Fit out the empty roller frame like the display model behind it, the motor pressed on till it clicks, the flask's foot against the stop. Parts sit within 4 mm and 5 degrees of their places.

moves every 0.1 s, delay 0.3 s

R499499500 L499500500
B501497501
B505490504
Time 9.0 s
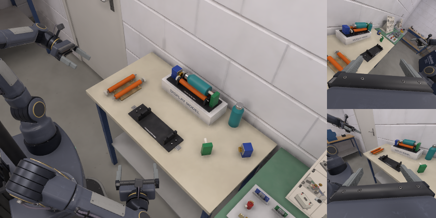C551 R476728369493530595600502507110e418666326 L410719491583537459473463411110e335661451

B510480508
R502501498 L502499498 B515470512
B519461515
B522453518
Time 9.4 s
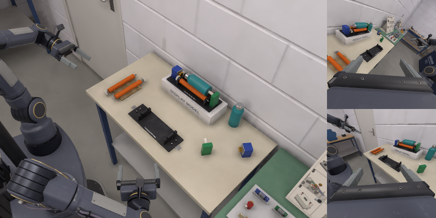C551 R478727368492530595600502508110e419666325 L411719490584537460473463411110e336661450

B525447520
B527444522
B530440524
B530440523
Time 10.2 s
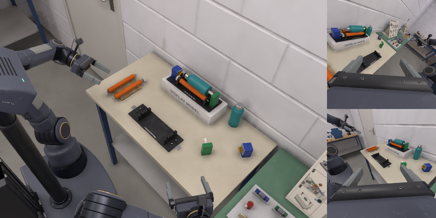C551 R521728354481530593598502519110e464666305 L440719467588537470484463408110e367661420

B519460515
B515470512
B510479508
B505489504
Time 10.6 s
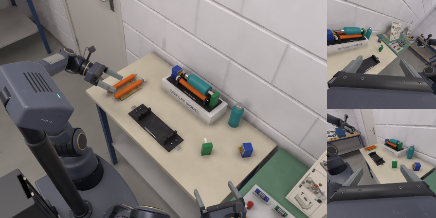C551 R542728349475530592597502525110e490666297 L455719457589537475489464407110e386661406

hold
hold
hold
hold
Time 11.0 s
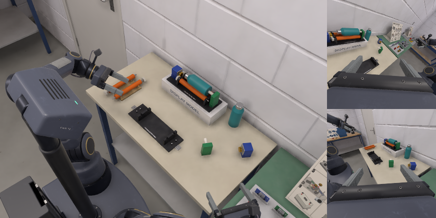C551 R550728347473530592596502527110e501666294 L460719454590537477491463407110e394661400

L499507509501497502500
L499515520502493504500
L499519528503489507500
L499520531504486509460
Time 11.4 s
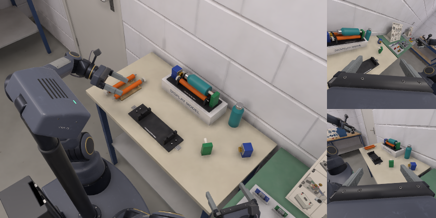C551 R550728347474530592596502527110e501666294 L460719454590537477492464407110e394661400

L499519531505485511460
L499520532505485512460
L499520531504485512500
L499521532504485512460
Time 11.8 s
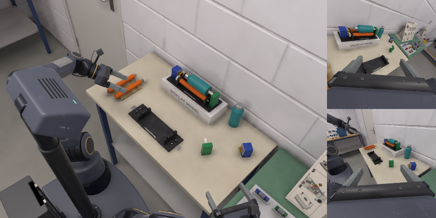C551 R550728347474530592596502527110e501666294 L460727467588548495512468406110e394661403

L498521531504486513460
L498523532503486513472
L498525532503487513500
L498528532504488514500
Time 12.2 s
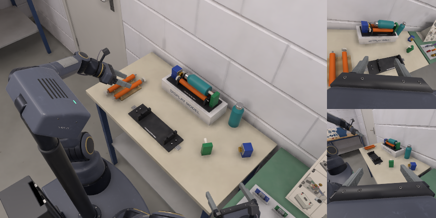C551 R550728347474530592596502527110e501666294 L460736480576563515536478409068e395661405

L496532531504488514500
L495537530504488512500
L493540530503491509500
L491541531502494506500
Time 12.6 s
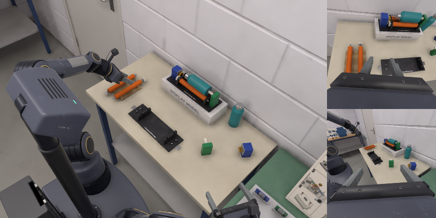C551 R550728347474530592596502527110e501666294 L459748494558575531555492417048e396662414

L488543532501496503500
L487541531500497500500
L489537525500497499500
L492529517500498499500
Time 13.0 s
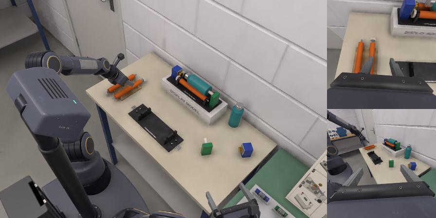C551 R550728347474530592596502527110e501666294 L456765508545580540565502424048e398667431

L496515507
L498504501
L500499499500500500500
hold
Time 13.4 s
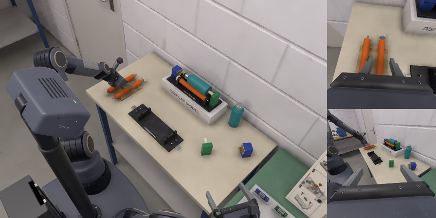C551 R550728348474530592596502527110e501666294 L452780517544580541568500426048e397677446

hold
hold
hold
L499499498
hold
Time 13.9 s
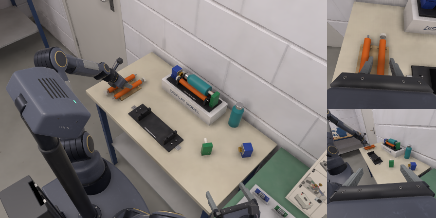C551 R550728348474530592596502527110e501666294 L453780518544580541568500426048e397677447

hold
L499499499
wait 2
L501507500
L502515501
L502519501
L501518501
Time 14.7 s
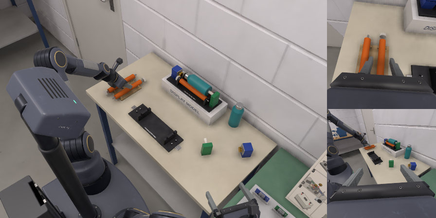C551 R550728348474530592596502527110e501666294 L452780517544580541568500426048e396677447

L500514501
L500510501
hold
L500501499
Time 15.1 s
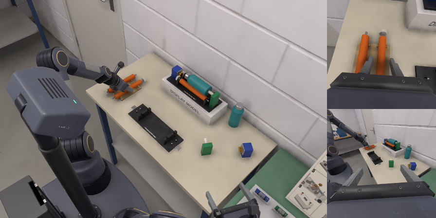C551 R550728348474530592596502527110e501666294 L453787518544580541567500426048e396682453

L499499499
L499499499500500500466
hold
hold
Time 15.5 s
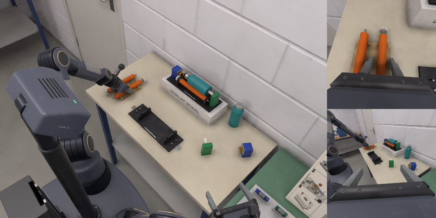C551 R550728348474530592596502527110e501666294 L454790518544580541567500426048e396684455

hold
hold
hold
hold
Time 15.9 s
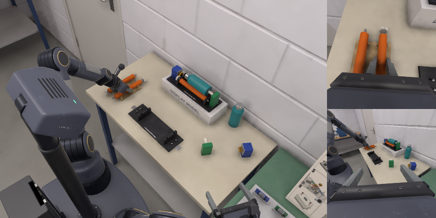C551 R550728348474530592596502527110e501666294 L454790518544580541567500426025e396684455

hold
L500488499
L501477498500499499500
L508468492500494497500
L516468486500488495500
L522473482500485493500
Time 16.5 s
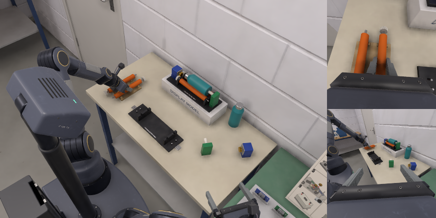C551 R550728348474530592596502527110e501666294 L454787518544580541568500426025e396683454

L523479480499484492500
L523484482499484492500
L523487485500485493500
L523490488500485494500
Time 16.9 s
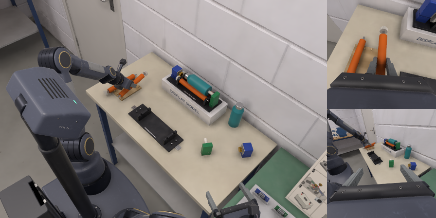C551 R550728347474530592596502527110e501666294 L461776512543576548579494439025e402674444

L523491488500485494500
L524492485499484494500e535493481
L523493482499483495500e537493478
L523493478500482495500e536494476
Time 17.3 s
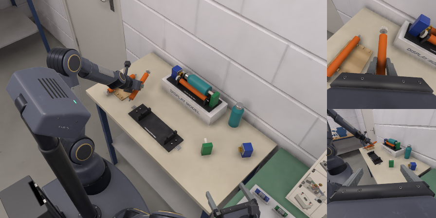C551 R550728348474530592596502527110e501666294 L471771506538573557590484460025e413668437

L519496475499482496500e531496477
L516498472499482496500e526498478
L513499470498481497500
L509501468498481497500
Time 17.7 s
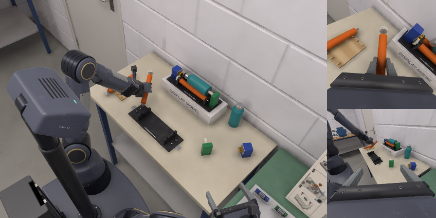C551 R550728347474530592596502527110e501666294 L481769498528571565596477484025e428665428

L507502467498482498500
L505504467497481499500
L504505468497480499500
L506506470497480499500
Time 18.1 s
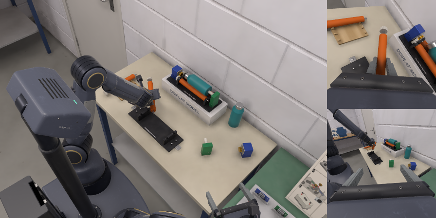C551 R550728347474530592596502527110e501666294 L486769485512572569595472512025e438665419

L509507472497482499500
L511509473497482500500
L513511474498481500500
L512514478498484500500
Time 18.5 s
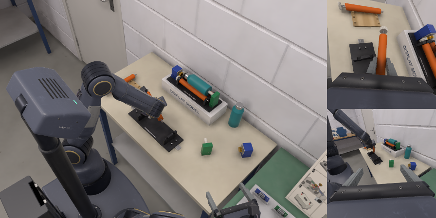C551 R550728347474530592596502527110e501666294 L489771472493574566587472540025e446666414

L509518482498487499500
L504514490499493499500
L501506496500498500500
hold
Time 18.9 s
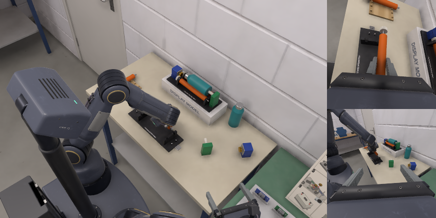C551 R550728347474530592596502527110e501666294 L494777461477577560574474562025e458672410

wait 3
L499499501
L499499502
hold
hold
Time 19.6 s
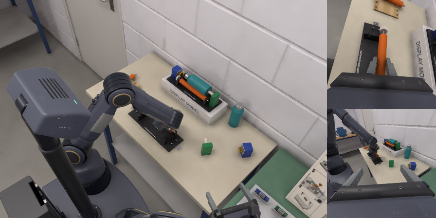C551 R550728347474530592596502527110e501666294 L495780460474577559572474565025e462675410

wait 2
L498501501500500499500
L498503501
L499504501
L499505500
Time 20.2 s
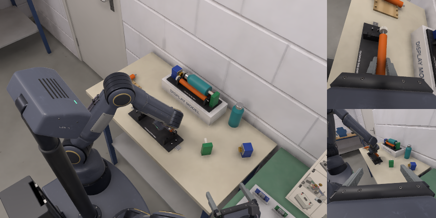C551 R550728347474530592596502527110e501666294 L495780460475577559572474565025e462675410

L499505500
L498505500
L498505500
L499505500
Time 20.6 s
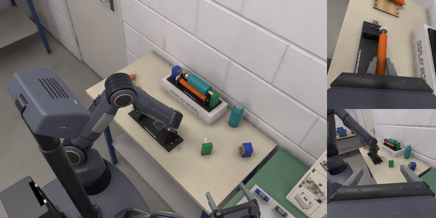C551 R550728347474530592596502527110e501666294 L495782460475577559571474565025e463675410

L499505500
L499504500499500499500
L499503500
L499502500
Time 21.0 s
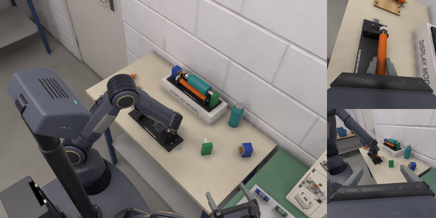C551 R550728347474530592596502527110e501666294 L495785460475577559571474565025e465677410

hold
L499500500
hold
hold
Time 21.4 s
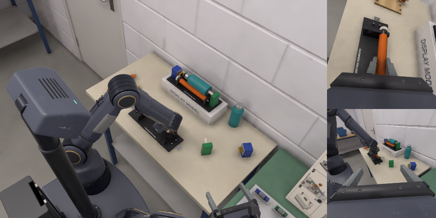C551 R550728347474530592596502527110e501666294 L495786460475578558571474565025e466677411

L499500500500500500515
L499500500500500500509
hold
hold
L498497499
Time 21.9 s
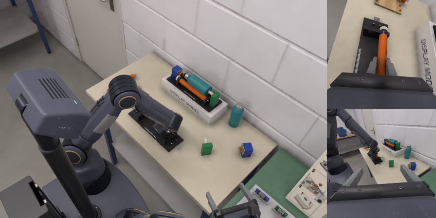C551 R550728347474530592596502527110e501666294 L495786460475577558571474565025e466678410

L498488496
L497479495500501500500
L492474500501504501500
L488475509502508503500
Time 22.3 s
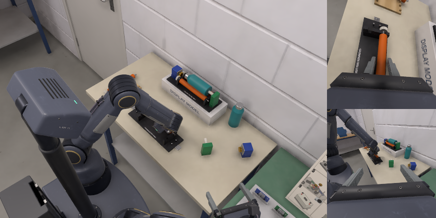C551 R550728347474530592596502527110e501666294 L495786460475577558571474565034e466677410

L483480519503512504500
L481486526504515506500
L481490530505517507500
L484493532505517507514
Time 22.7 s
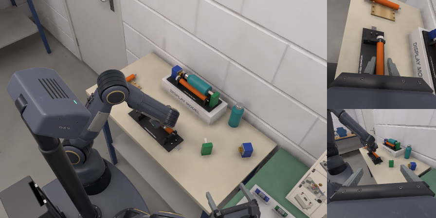C551 R550728347473530592596502527110e501666294 L492775462478576562577475558034e458672410

L486495534505516508500
L487496537504517508500
L488496537503517508500e495500508
L486497538503517508500e494500510
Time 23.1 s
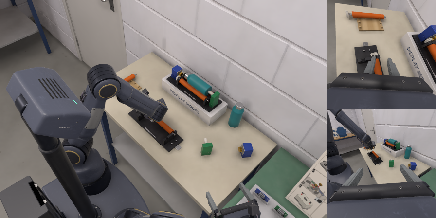C551 R550728347473530592596502527110e501666294 L484771475487569571591481536035e450668413

L482498537502516508500
L478498536501517507500
L475499532500517507500
R498499500 L471500529499518507500
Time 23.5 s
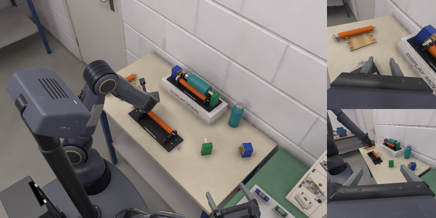C551 R550728347474530592596502527110e501666294 L479770491497565576599492511048e447668417

L469501525497518506500
L469501520496518505500
L470502516495518504500
L472502515495517503500
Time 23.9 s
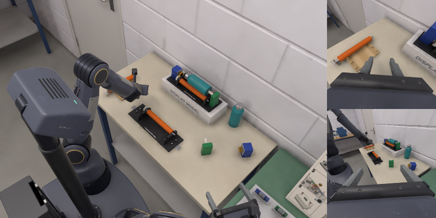C551 R550728347474530592596502527110e501666294 L468771505509566574599502485048e439667425

L477502514495516502500
L481502514495514501500
L484502513496511501500
L486502513497510501500
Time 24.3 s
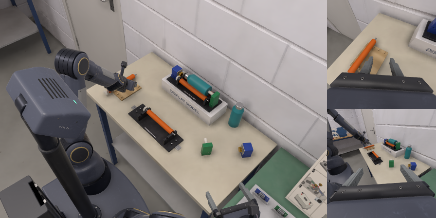C551 R550728347473530592596502527110e501666294 L456772512523572565592506461048e421666432

L488502512497510501500
L486504514496510500500
L484506517496513500500
L482508520496514500500
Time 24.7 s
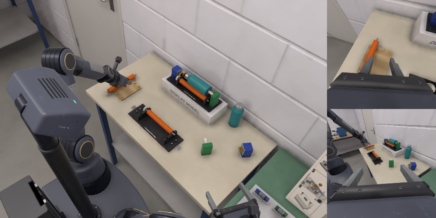C551 R550728348473530592596502527110e501666294 L450773518532576556583505445048e408669438

L483513519497512499500
L488515513498509499500e481520519
L493509506499505499500e488513511
L497502501
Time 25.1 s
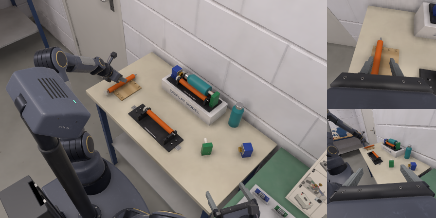C551 R550728348474530592596502527110e501666294 L444776526541580544572502430048e398676445

hold
hold
hold
hold
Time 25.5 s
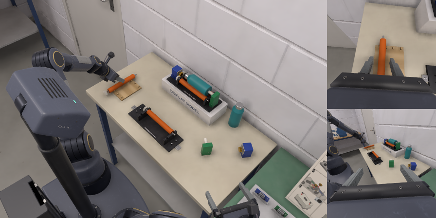C551 R550728348474530592596502527110e501666294 L441780528545580540567500426048e393681450

L500499498
L501499498
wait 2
L500508499
L501516499
